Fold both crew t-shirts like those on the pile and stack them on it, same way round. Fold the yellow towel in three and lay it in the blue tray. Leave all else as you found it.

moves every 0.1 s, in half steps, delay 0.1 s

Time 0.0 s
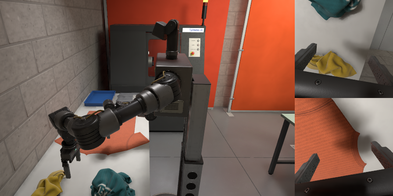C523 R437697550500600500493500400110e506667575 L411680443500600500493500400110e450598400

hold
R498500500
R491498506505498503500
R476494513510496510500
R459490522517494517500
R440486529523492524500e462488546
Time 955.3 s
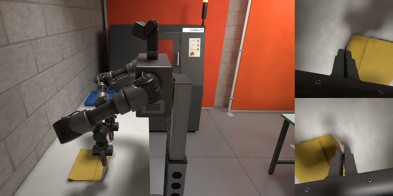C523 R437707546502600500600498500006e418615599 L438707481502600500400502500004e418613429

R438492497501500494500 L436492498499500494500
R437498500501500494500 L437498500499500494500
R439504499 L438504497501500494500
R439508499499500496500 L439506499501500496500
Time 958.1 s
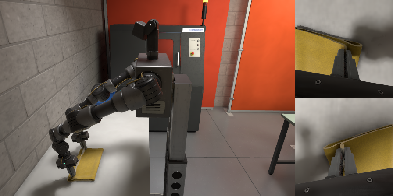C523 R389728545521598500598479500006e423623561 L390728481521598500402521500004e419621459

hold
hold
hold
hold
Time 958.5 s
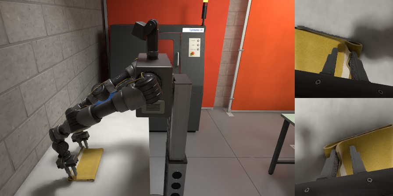C523 R389728545521598500598479500026e423623561 L390728481521598500402521500027e419620459

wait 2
R492500501500500502500 L494500501500500502500
R484500501499500506500 L486500501499500506500
R478498500500500512500 L478498500500500512500
R472494501499502516500 L474494501499500516500
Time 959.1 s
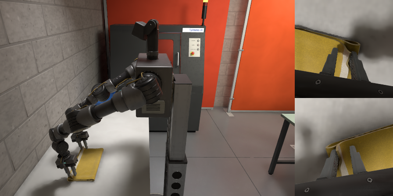C523 R388728545518598500598482500026e423623561 L389728481518598500402518500027e419620459

R468488502499502518500 L469488500499500518500
R468480502499500518500 L470480502499500518500
R482468499499500516500 L482468501501500516500
R497460496499500514500e476464570 L496460501501500514500
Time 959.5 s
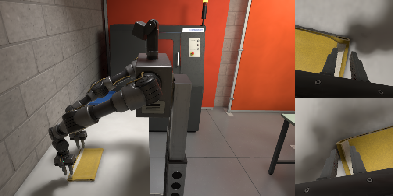C523 R382725545507600500600493500026e419620571 L383725481507600499400507500027e417618453

R515452495500500512500 L517454503500500510500
R531450494500500508500 L530450507500500508500
R542456494500500508500 L542456508501500508500
R544468496499500506500 L544466508501500508500
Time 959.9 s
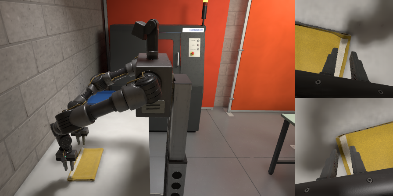C523 R385716544499600500600501499026e416613584 L386716482500600500400500500027e415612443

R546482495499500506500 L546484508501500506500
R546494495501500504500 L544494506501500504500
R548500493501500504500 L548500505499500504500
R550502493501500504500 L550500507499500504500
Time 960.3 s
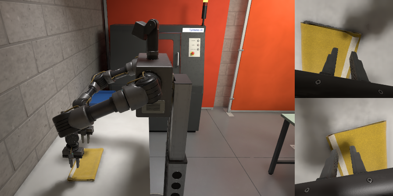C523 R394713543495600500600505499026e416612592 L395713483495600500400495500027e416610435

R554502494499500504500 L554502508501500504500e504506489
R556502494499500504500e504508511 L554502506501500504500
R556504496 L554504506501502504500
R552504494501500504500 L552504507499500504500
